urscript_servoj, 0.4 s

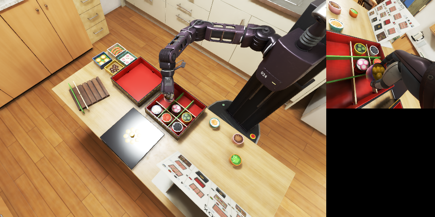R joints 81 54 -75 80 105 -65 -37, 561 -222 124, 1 1 -100, 52 86 1, 32, tips 13 8 105, 13 69 106, 5 37 53, -8 35 47, -18 35 43. Torso joints 591. Base. Camera 856 144 879, -27 -38 -89, -84 55 2
servoj([1.4116, 0.9438, -1.3156, 1.4037, 1.8342, -1.1362, -0.6540])
rq_move(153)
set_thumb([0.013, 0.008, 0.105])
set_index([0.013, 0.069, 0.106])
set_middle([0.005, 0.037, 0.053])
set_ring([-0.008, 0.035, 0.047])
set_little([-0.018, 0.035, 0.043])
set_torso([0.591])
set_base([0.000, 0.000, 0.0000])

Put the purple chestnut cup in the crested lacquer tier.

servoj([1.3634, 0.9452, -1.3000, 1.3149, 1.8555, -1.1362, -0.7668])
rq_move(202)
set_thumb([0.013, 0.021, 0.104])
set_index([0.014, 0.057, 0.105])
set_ring([-0.009, 0.034, 0.048])
set_little([-0.018, 0.035, 0.042])
